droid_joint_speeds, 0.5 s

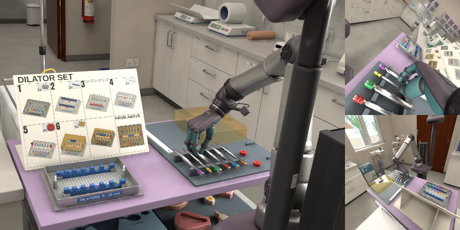R joints 31 19 20 105 36 70 -118, 434 31 67, 0 7 -100, 0 100 7, 5, tips 16 38 123, 23 57 125, 6 59 124, -10 40 65, -22 39 58. Torso joints 609. Base. Camera -605 758 679, 80 -47 -36, -48 -87 8

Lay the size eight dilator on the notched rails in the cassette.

[-0.01, 0.08, 0.00, 0.04, 0.00, -0.11, -0.06, 0.87, -0.001, -0.004, 0.003, 0.001, 0.003, 0.002, 0.000, 0.000, 0.000, 0.000, 0.000, 0.000, 0.000, 0.000, 0.000, 0.000, 0.000, 0.000, 0.000]
